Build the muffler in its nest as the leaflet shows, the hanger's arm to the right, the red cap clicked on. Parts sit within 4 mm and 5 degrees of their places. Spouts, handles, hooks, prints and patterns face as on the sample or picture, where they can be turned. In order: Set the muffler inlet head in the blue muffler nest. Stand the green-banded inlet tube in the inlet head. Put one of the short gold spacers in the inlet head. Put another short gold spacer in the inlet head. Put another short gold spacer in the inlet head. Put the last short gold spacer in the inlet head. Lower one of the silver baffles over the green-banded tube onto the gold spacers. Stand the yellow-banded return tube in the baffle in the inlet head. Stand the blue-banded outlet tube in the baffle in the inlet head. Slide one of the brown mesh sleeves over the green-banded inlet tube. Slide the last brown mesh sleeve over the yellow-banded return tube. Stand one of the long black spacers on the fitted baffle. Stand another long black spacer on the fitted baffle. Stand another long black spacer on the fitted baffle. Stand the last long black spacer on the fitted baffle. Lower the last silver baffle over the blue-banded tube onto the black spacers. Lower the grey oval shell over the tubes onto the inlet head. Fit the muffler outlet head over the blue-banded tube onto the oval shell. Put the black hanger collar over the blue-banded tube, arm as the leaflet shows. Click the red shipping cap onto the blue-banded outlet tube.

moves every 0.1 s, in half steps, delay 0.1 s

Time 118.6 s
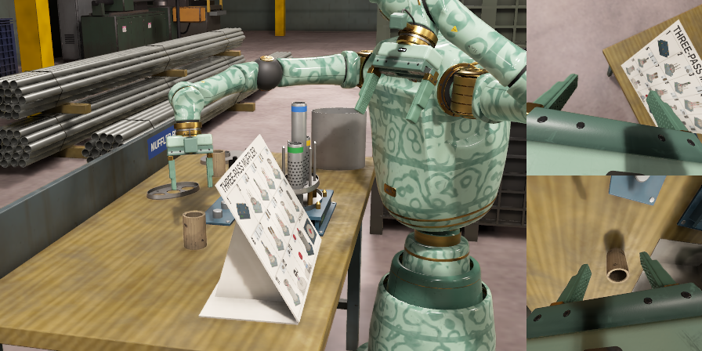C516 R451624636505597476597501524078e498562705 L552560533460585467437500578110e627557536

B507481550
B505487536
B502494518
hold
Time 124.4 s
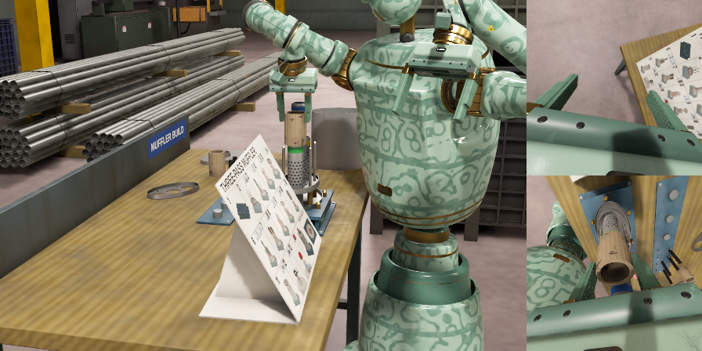C516 R516585654505597524403499523055e494524711 L567560532464585462428500569110e644557546

R502538501
R500550500
R501558503
R500560500
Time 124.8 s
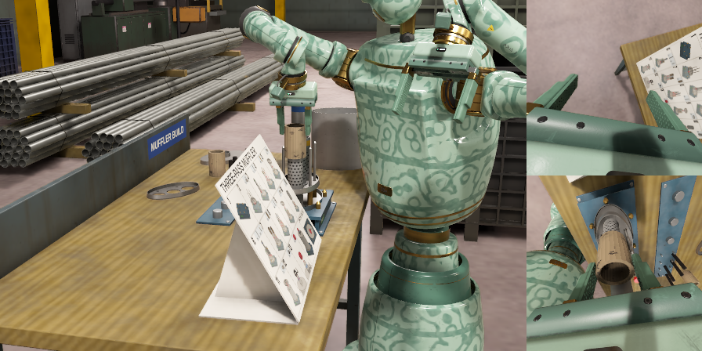C516 R516595654505597524403499523055e491528710 L567560532464585462428500569110e644557546

R500560500
R502560501
R502556501
R499548502
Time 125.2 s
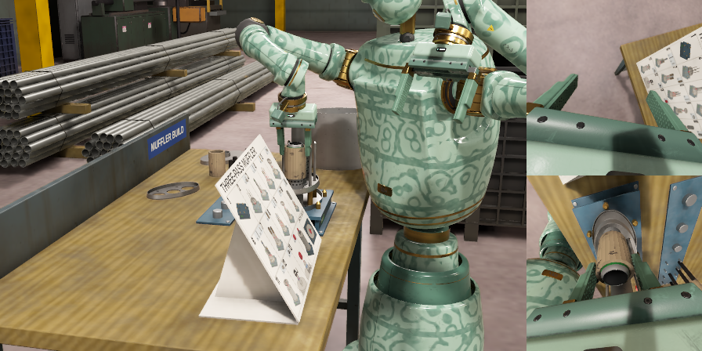C516 R516608654505597524403499523055e489536708 L567560532464585462428500569110e644557546

R500536500
R502522501
R502510501
hold
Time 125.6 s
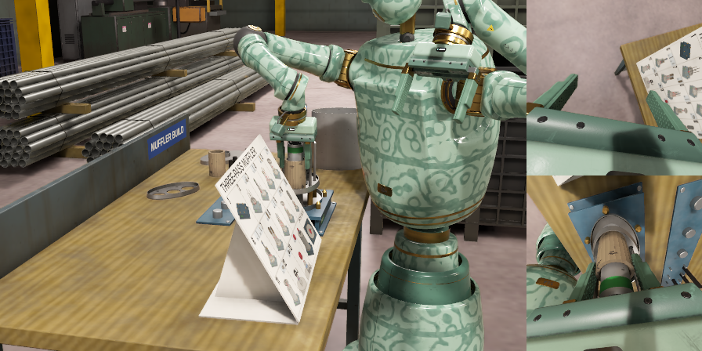C516 R516615654505597524403499523055e487541706 L567560532464585462428500569110e644557546

hold
R500500500500502500524
hold
hold
hold
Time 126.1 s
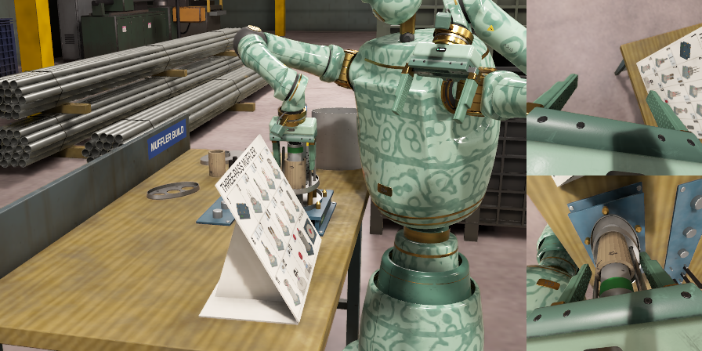C516 R515615654505597524403499524079e487542706 L567560532464585462428500569110e644557546

R502496501
R499482497
R498462492
R498446489
R498440489497504501500
